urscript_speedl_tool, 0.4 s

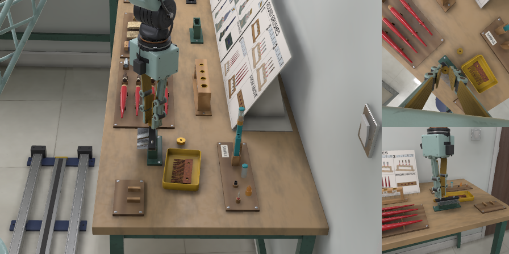R -60 1038 1533, 0 100 0, 68 0 -73, 25. Base. Camera 1136, 3 57 82, 100 -5 0

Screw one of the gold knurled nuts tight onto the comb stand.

speedl(in_tool([0.000, 0.000, 0.012, 0.00, 0.00, 0.00]), a=5)
rq_move(233)
set_base([0.000, 0.000, 0.000])
